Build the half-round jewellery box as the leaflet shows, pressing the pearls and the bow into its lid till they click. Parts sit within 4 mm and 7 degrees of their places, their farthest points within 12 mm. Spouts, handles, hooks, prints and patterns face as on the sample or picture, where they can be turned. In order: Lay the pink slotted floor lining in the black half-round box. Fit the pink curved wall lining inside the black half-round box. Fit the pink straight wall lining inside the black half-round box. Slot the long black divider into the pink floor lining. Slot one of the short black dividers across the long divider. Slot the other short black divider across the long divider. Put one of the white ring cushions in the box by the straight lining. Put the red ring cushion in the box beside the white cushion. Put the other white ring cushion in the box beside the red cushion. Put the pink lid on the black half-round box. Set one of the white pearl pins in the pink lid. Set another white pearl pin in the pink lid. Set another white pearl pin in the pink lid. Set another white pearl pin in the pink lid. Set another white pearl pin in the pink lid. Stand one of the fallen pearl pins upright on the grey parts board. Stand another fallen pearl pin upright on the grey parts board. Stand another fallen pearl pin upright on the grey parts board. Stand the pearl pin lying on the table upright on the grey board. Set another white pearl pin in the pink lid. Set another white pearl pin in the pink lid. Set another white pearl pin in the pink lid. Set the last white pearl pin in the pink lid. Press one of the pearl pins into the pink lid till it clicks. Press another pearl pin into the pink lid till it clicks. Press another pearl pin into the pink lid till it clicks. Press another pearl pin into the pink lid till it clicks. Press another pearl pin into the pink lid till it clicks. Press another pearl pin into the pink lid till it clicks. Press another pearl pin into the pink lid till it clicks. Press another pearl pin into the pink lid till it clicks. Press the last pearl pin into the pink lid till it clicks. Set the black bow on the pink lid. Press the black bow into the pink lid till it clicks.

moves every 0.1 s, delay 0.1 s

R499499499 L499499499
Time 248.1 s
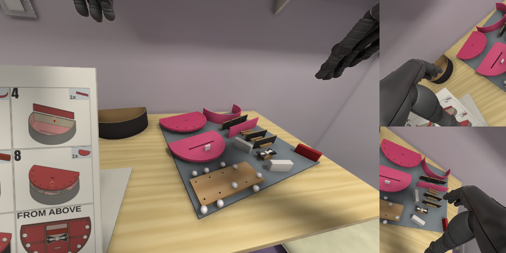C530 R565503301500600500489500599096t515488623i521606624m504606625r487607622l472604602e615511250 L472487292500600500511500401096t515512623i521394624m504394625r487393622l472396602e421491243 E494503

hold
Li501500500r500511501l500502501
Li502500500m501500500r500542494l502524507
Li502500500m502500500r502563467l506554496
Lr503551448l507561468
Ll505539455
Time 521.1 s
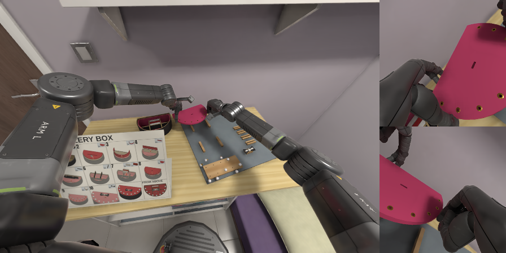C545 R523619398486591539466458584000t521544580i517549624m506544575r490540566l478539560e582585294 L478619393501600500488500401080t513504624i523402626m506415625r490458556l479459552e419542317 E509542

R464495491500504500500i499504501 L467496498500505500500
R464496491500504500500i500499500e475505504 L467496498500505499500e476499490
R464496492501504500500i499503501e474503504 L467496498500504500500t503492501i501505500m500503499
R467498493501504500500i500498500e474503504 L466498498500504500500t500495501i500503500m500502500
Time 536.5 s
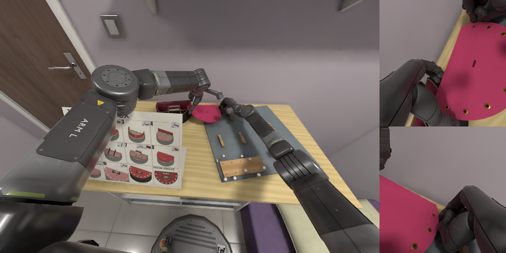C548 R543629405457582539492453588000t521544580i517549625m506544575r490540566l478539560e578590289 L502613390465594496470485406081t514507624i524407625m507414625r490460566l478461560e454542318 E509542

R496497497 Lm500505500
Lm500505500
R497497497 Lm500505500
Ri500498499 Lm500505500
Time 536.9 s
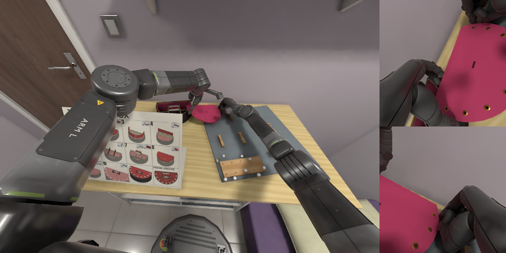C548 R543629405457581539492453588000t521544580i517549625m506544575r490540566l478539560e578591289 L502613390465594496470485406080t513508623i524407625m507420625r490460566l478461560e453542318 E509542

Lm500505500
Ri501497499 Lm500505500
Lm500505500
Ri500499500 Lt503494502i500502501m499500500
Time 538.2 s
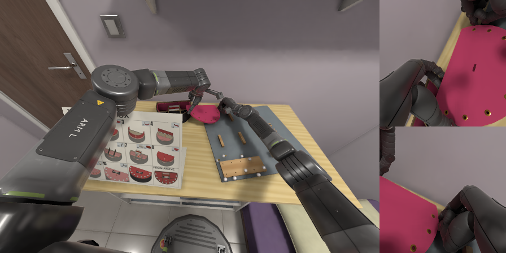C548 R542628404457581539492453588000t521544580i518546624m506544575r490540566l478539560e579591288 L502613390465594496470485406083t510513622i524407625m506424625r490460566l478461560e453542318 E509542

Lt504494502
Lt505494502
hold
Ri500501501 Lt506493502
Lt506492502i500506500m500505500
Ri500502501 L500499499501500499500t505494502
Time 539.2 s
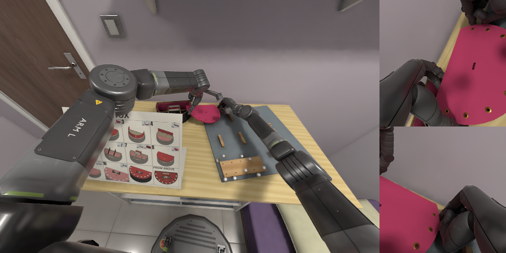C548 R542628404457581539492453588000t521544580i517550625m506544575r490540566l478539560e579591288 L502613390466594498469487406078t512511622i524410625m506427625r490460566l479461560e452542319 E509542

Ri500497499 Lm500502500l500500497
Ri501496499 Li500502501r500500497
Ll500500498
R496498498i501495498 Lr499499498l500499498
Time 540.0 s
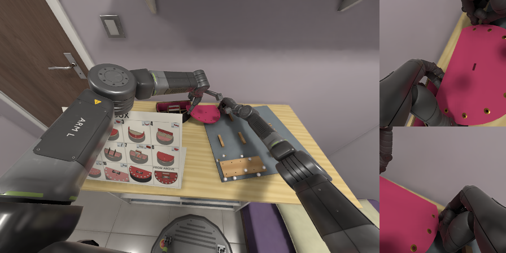C548 R542628404457581539492453588000t521544580i518546624m506544575r490540566l478539560e579591288 L502613390466594499470487406076t510510623i523411626m506427625r490459560l478460554e452541319 E509542

R496486498500500496500 L498494500501500495500
R496484497500500495500e509489502 L499493499500500494500m500502499
R497485497500500496500e508489502 L499493499500500495500t506489502
R497487498501500497500e505492502 L500494499500500496500
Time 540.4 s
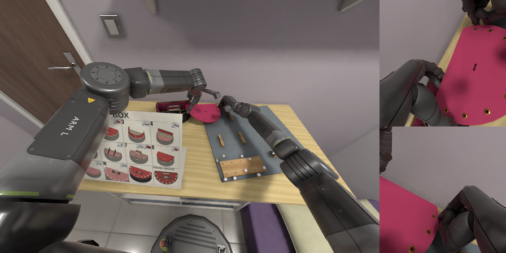C548 R542625404462584539490454588000t521543580i518545623m506544575r490540566l478539560e583588288 L501611390471596499468490406076t510509623i523411626m506427625r490459559l478460553e448540319 E509542

Lt507489503
hold
hold
R496497498i499500500
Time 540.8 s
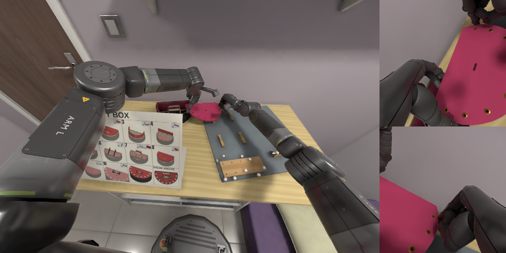C548 R543622404464585540489454588000t521543580i518545623m506544575r490540566l478539560e585586289 L501610390474597499468490406075t510509623i523411626m506427625r490459559l478460553e446540319 E509542

Ri500501500
Ri500502501
R496497498500500500500i500502501 Lm500501500
Ri499503501
R496495498500500499500i500501500 L501498499501500498500
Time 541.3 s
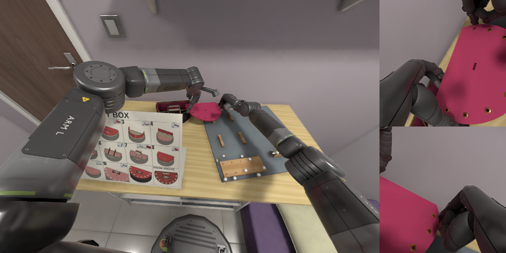C548 R542622404464585540489454588000t521544580i517548625m506544575r490540566l478539560e585586289 L501610390474597499468490406075t511509623i523411626m506427625r490459559l478460553e446540319 E509542

R497493498500499497500 L501497499501500497500
R496488498500499496500i500498499 L500496499500500496500
R496485498500499494500i500499500 L499494499500500494500t503490502
R496482498500500493500i500497499 L499493499500500492500
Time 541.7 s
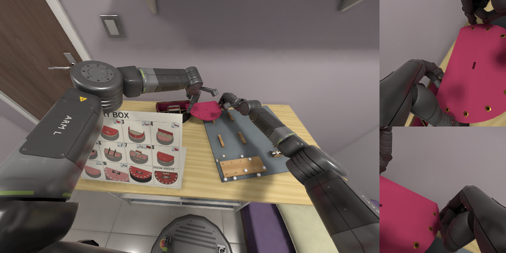C548 R543620404467586539487455588000t521544580i517552625m506544575r490540566l478539560e585585289 L501610390477597500467492406076t513509624i523410626m506426625r490459559l478460553e444540319 E509542

R496480498499500492500 L499493499499500491500
R496479498499500491500 L499493499499500491500t502490502e488499499
R496479498500500491500i501495499 L499493499500500491500
R496481498500500492500i501495498 L500493499500500491500
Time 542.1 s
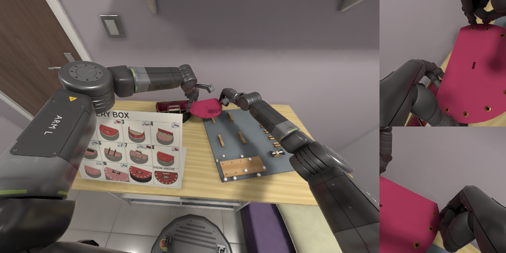C548 R543614404477589539483457589000t521544580i517551625m506544575r490540566l478539560e587581290 L500608390487599499467494406076t512509623i523410626m506426625r490459559l478460553e438539318 E509542

R496483498500499493500i501495498 L500493499500500492500
R496487498500499495500i501495498 L500495499500500494500
R495490498500499496500i501495498 L500496499500500496500
Ri501495499
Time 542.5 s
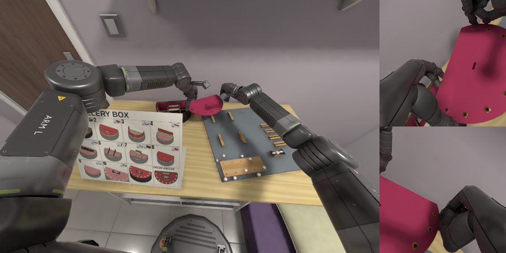C548 R543607404486591539478459589000t521544580i517549624m506544575r490540566l478539560e587577292 L500606390498600499466498406075t511509623i523410626m506426625r490459559l478460553e433539317 E509542

Ri501494498 L502497499
R497498498i501494498 L503498499500500499500
R497498498
Ri501495498 L502498499
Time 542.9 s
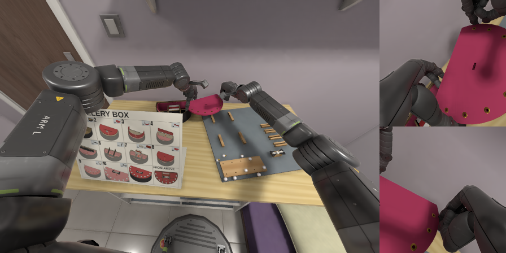C548 R543606404488591539477459589000t521544580i517546624m506544575r490540566l478539560e587576292 L500605390499600498466498406076t510509623i523411626m506426625r490459559l478460553e432539317 E509542

R495499498500500500500 L500497500
R493499498500501500500i501497499 L498497500
R489499498i501497499 L494498501500501499500
R486498498500502501500i500498499 L491498502500502499500
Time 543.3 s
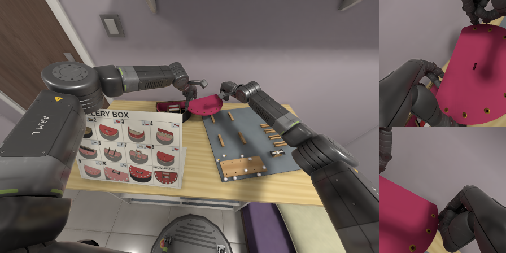C548 R542606404488591539478460589000t521544580i518546624m506544575r490540566l478539560e586577292 L499605390499600498466498406075t510509623i523411626m506426625r490459559l478460553e431539317 E509542

R481498498500503501500i500499499 L486498504500503500500
R478498498500503500500 L482498505500504500500
R475498498500504500500i500497499 L479498505500504500500
R474498498500504500500i500498499e483499505 L478498506501504500500
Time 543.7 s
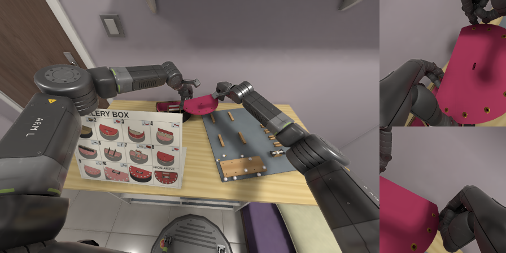C548 R536606404490591539482460590000t521544580i517547624m506544575r490540566l478539560e583577293 L492605392499600498461498408075t511509623i523410626m506426625r490459559l478460553e427540317 E509542

R473499497500505501500i500498499 L477498506501505500500
R473498497500505501500i501496499 L477498506500505499500
R473499497500505500500i500497499 L478498506500505500500e490504497
R473498498501504500500i500497499 L478498506500505500500
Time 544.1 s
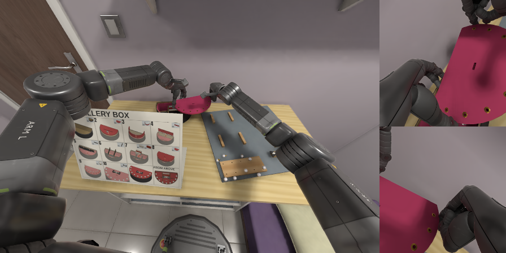C548 R526606403493592540490460591000t521544580i517547624m506544575r490540566l478539560e575578295 L481606395499600498454498411075t511509623i523410626m506426625r490459559l478460553e420543315 E509542

R473498498501504500500i501496498 L478498506500505500500
R473499497500504501500i501495498 L478499505500505500500
R473499497500505501500 L478498506501505500500
R473499497500505501500 L479498505500505500500
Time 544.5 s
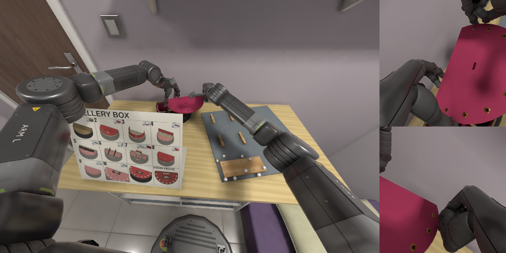C548 R516607403495591540496459591000t521544580i518546624m506544575r490540566l478539560e567579297 L471606398499600499448498414075t511509623i523410626m506426625r490459559l478460553e415546313 E509542

R473498497500504500500i501495498e475495505 L479498505500504500500
R474498497500504500500i501494498e477490506 L480498505500504500500
R476498497501504500500e479488505 L482497505500504499500
R479497497501503501500e480489504 L485497504500504499500
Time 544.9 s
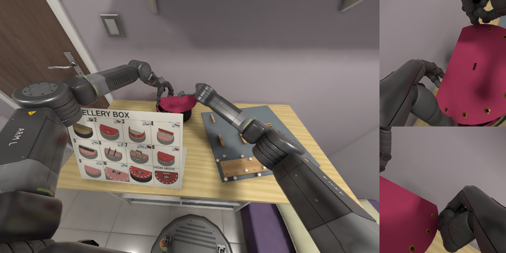C548 R508607403498591540501460591000t521544580i518544623m506544575r490540566l478539560e560577298 L463605400498600499444498417075t510509623i523411626m506426625r490459559l478460553e413547312 E509542

R483497497500502501500i501497498e483491503 L489498502500503500500t506490503
R487498498500502500500e486491502 L494498501
R491499498i500499499 L497499500500501500500
Ri500497499 Lt506490502
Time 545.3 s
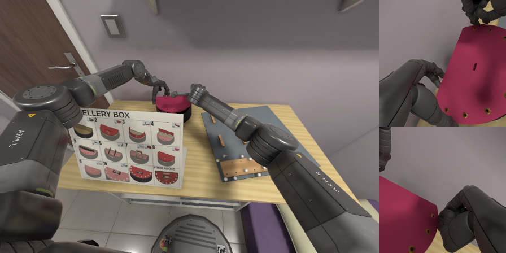C548 R503607403499591541505459591000t521544580i518544623m506544575r490540566l478539560e555574299 L458605401499600499441498420076t510509623i523411626m506426625r490459559l478460553e412549312 E509542

Ri500497499
Ri501495498
Ri501494498
hold
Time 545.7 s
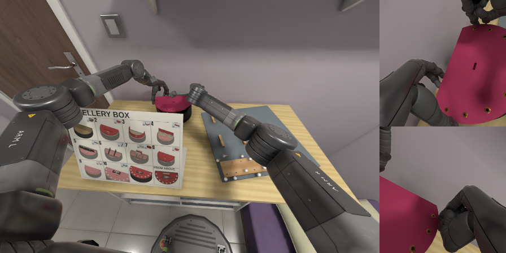C548 R503607403499591541505459591000t521544580i518544623m506544575r490540566l478539560e554573300 L457605402499600499440498420075t511509623i523411626m506426625r490459559l478460553e412549312 E509542

Lt505490502e504493501
Ri500497498 Le506487502
Le507484502
Ri500499499 Le508485502
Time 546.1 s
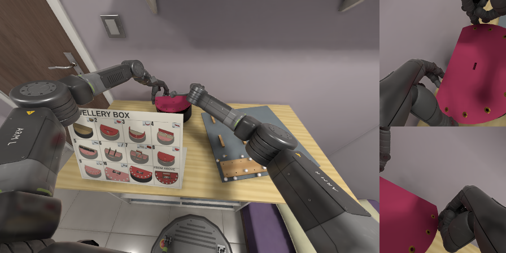C548 R503607403499591541505459591000t521544580i518543623m506544575r490540566l478539560e554573300 L457606401499600499440498420075t511508623i523411626m506426625r490459559l478460553e413547312 E509542

Ri500497499 Le508485501
Le509486502
Ri501494498 Lt504491502e510488503
R497498498 Le509490502
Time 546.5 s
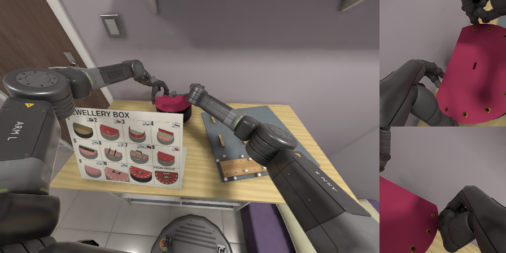C548 R503607403499591541505459591000t521544580i518544623m506544575r490540566l478539560e554573300 L457606401499600499440498420075t511508623i523411626m506426625r490459559l478460553e415541312 E509542

Ri501497498
hold
Ri501496498
Ri500500499
Ri499501500
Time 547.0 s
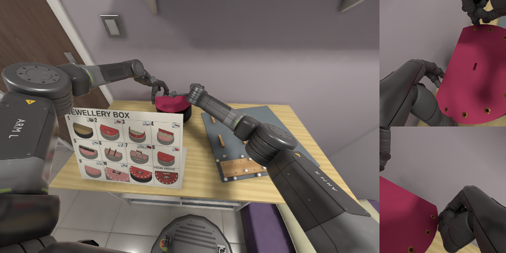C548 R503607403499591541505459591000t521543581i518544623m506544575r490540566l478539560e554573300 L457605402499600499440498420075t511508623i523411626m506426625r490459559l478460553e416538313 E509542

Ri499502500
R497501498i499502500 L504501498
R497504498500499500500i499502500e497498501 L503505497500499500500
R496507498500498500500i499502500e497497501 L503509497500498499500
R496508499500498500500i499500500e496498500 L503510497t506491503e498510501
R497507498i499501500e495499500 L503508497
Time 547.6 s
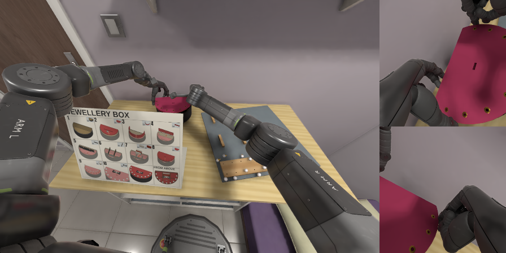C548 R502609403499591541504459591000t521543581i518545624m506544575r490540566l478539560e554572300 L457608401499600499441499419075t511508623i523411626m506426625r490459559l478460553e416538313 E509542

R497506498e496498500 L503506497
R497504498i499501500e496497500 L504504498
R497504498e496497499 L504505498
R497501498i499502500 Lt503490502
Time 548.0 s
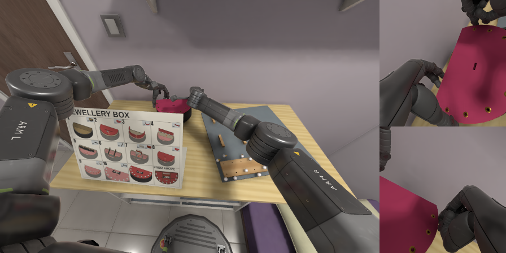C548 R502612403499591541503459591000t521544580i517546624m506544575r490540566l478539560e554572300 L457611401499600499441499419075t512509624i523411626m506427625r490459559l478460553e415541313 E509542

hold
Ri499502501
Ri499503501
hold
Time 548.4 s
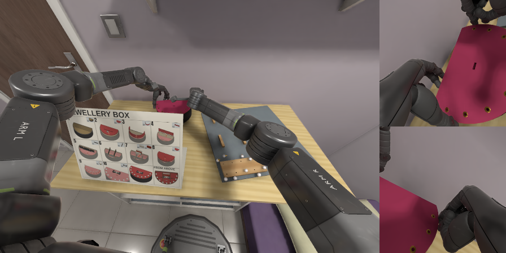C548 R502613403499591541503459591000t521544580i517547624m506544575r490540566l478539560e553571300 L457612401499600499442499419075t511509623i523411626m506426625r490459559l478460553e415542313 E509542

R497499498
R497500498 L503499498
L503500498
R498501497i500499500 L503501498
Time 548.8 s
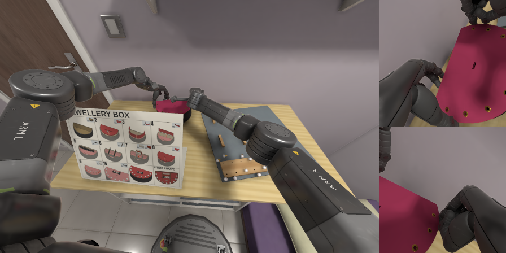C548 R502613403499591541503459591000t521544580i517549625m506544575r490540566l478539560e553571300 L457612401499600499442499419075t512508624i523410626m506426625r490459559l478460553e415542313 E509542

R498501498
R498501498500499500500 L504500499
Ri500498499 Lt502491502
hold
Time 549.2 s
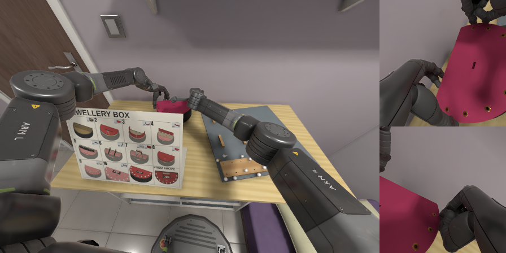C548 R502614403499591541503459591000t521544580i517550625m506544575r490540566l478539560e553572300 L457613401500600499442499419075t512508624i523410626m506426625r490459559l478460553e415542313 E509542

L503500498
Ri499501500
hold
R498500498 Lt502493502i501501500m500501500
R499500498i500495499 L502500498t500498501
R500499499 L500500498t500501500i500499500m500499500
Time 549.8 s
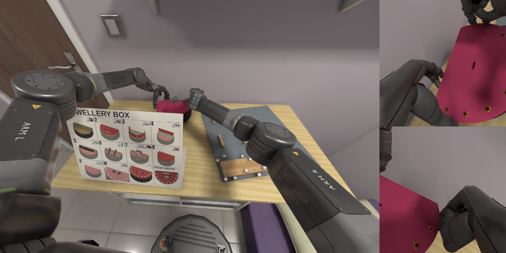C548 R502614403499591541503459591000t521544580i517551625m506544575r490540566l478539560e553572300 L457613401500600499442499419075t512509623i523410626m506426625r490459559l478460553e415542313 E509542

R502499499i501494498 L498500497i500498500m500498500
R503499499 L497499497t501501500i500497500m500497500
R505499499i501496498 L496499497t501502500i500497500m500497500
R506497499i500499499 L496497498t501504499i500494500m500493500r500500501l500500501
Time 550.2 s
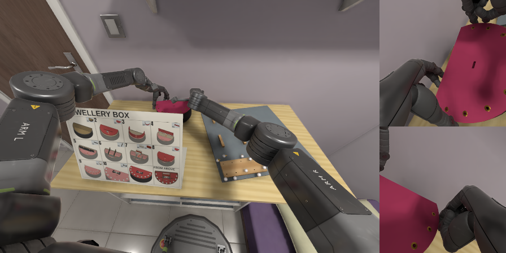C548 R503614403499591541502459591000t521544580i518545623m506544575r490540566l478539560e554572300 L456613401500600499442499419080t511511623i523408626m506424625r490459559l478460553e414542312 E509542

R507494499i500501500 L495495498t502502500i500490500m500482500r500501504l500500502
R507490499i499503502 L496490498t502500500i500489499m500477500
R505483499i499503502 L497482498t502499501m500477500r500501504l500500502
R503476499e504485503 L499475499i500497499r500501503
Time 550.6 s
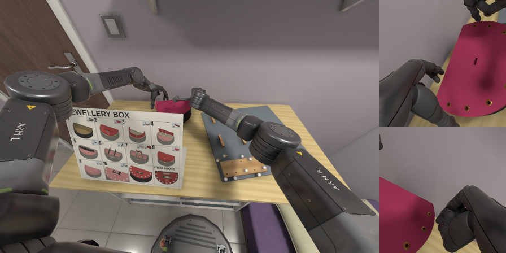C548 R505612403499591541502459591000t521544580i518546623m506544575r490540566l478539560e556572300 L454612400500600499442499419096t513513623i523397625m506408626r490460562l478460555e413542312 E509542

R502472498e504479504 L500472498t501500500r500500502l500500502
R501472499e503480503 L501473498r500500502
R500479498e500487502 L501478498l500500502
R501486499 L501485499l501501502
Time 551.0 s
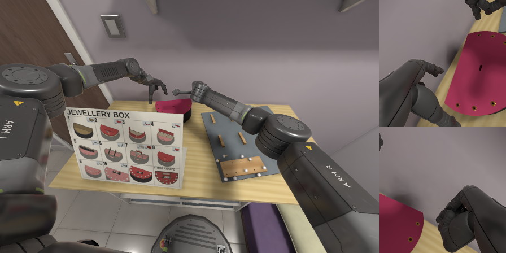C548 R505603403499591541502459591000t521544580i517547624m506544575r490540566l478539560e559565301 L453602400500600499442499419096t515512623i523397625m506394626r490460565l478460557e412537311 E509542

R501492499 L501492499l501501502
L501496499
hold
hold
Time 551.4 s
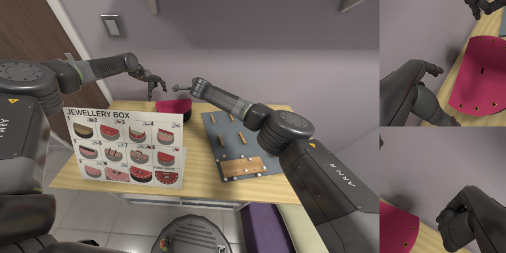C548 R505599403499591541502459591000t521544580i517547624m506544575r490540566l478539560e559563302 L453598400500600499442499419096t515512623i523397625m506394626r490460566l479461559e412535310 E509542

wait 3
R502499499
L502499498
R502499499
hold
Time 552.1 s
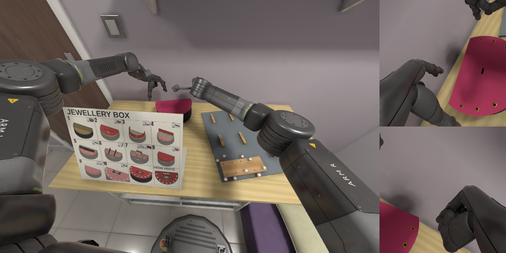C548 R505599403499591541502459591000t521544580i517547624m506544575r490540566l478539560e559563302 L454598400500600499442499419096t515513623i523396625m506394626r490460566l479461559e412535310 E509542

hold
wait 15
R500499498 L500498499
R497500496500499500500 L496495498
R492501493499497500500 L492492497
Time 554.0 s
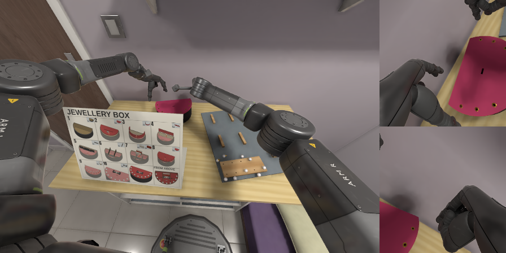C548 R505599403499591541502459591000t521544580i517547624m506544575r490540566l478539560e559563302 L454598400500600499442499419096t515513623i523396625m506394626r490460566l479461559e412535310 E509542

R484502489498495500500 L484487496
R477504485497493500500 L477483494
R469506481496491499500 L470479493e485493491
R463507478495489499500 L466476493
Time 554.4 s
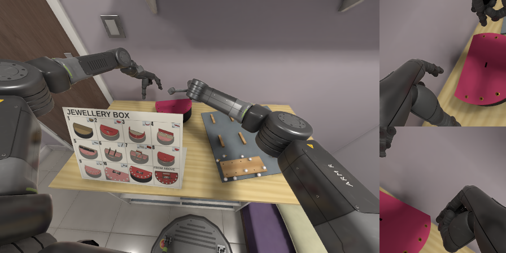C548 R498601399496593537495462593000t521544580i517547624m506544575r490540566l478539560e558564302 L446593399500600499442499419096t515513623i523396625m506394626r490460566l479461559e408534308 E509542

R462507478495489498500 L468476493
R467508480496490499500 L473480494
R478511486498493499500e489503499 L481486495
R490515492499496500500e493505499 L488490497
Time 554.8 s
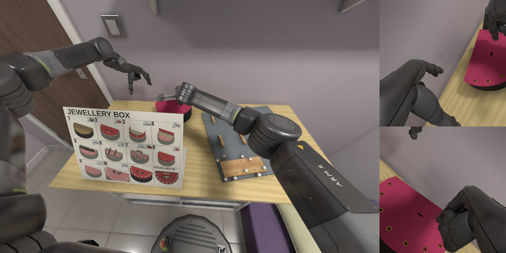C548 R482606390493595531480469593000t521544580i517547624m506544575r490540566l478539560e552565301 L433585397500600499442499419096t515513623i523396625m506394626r490460566l479461559e401531303 E509542

R497515496e495506499 L495493498
R500512498
R501509499500500500500
R502507499 L501499498
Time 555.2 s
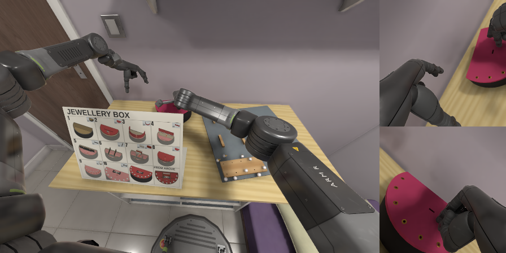C548 R481610389492595530479469593000t521544580i517547624m506544575r490540566l478539560e551567301 L431583397500600499442499419096t515513623i523396625m506394626r490460566l479461559e400531303 E509542

R502503499
R502496499
R502486499
R503475499
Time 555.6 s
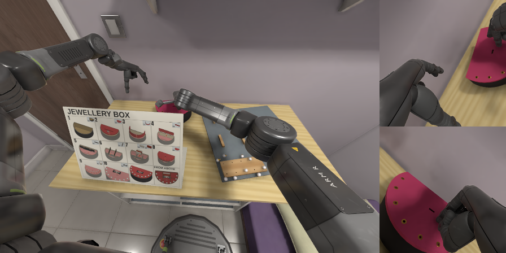C548 R481610389493595530479469593000t521544580i517548624m506544575r490540566l478539560e551567301 L431583397500600499442499419096t515513623i523396625m506394626r490460566l479461559e401531303 E509542

R508467500
R515466500
R520470501e516483502
R521477502e516482502
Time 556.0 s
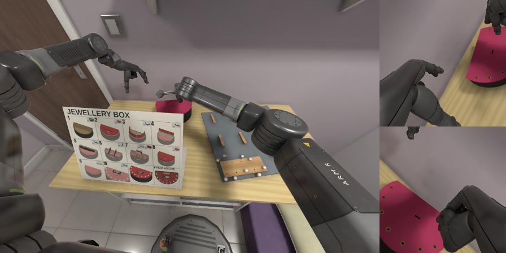C548 R485598390493595530479469593000t521544580i517547624m506544575r490540566l478539560e555562302 L431583396500600499442499419096t515513623i523396625m506394626r490460566l479461559e400531303 E509542

R517484502e512484501
R511489501e507488500
R506493500
hold
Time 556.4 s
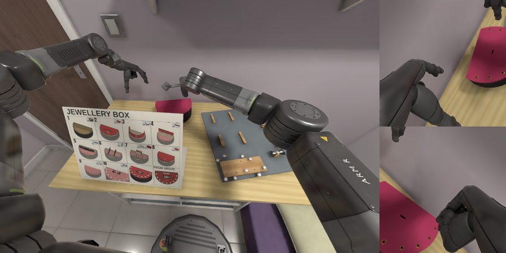C548 R491592391493595530479469593000t521544580i517547624m506544575r490540566l478539560e561556302 L431583396500600499442499419096t515513623i523396625m506394626r490460566l479461559e400531302 E509542

R501499498
hold
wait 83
R501495498e496505499 L501495498e500505501
R500487498e493510496 L501487498e497511501
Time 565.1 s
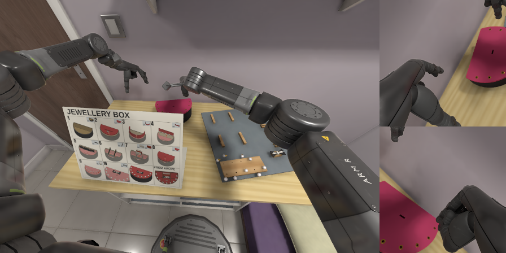C548 R491592391493595530479469593000t521544580i517547624m506544575r490540566l478539560e561555302 L431583396500600499442499419096t515513623i523396625m506394626r490460566l479461559e400531302 E509542

R500478498e489509493 L501478498e498513502
R501472498501500500500e485504492 L500472498e502511503
R502472499e485497491 L500471498e506505503
R501477499e485493492 L501476499e508499503
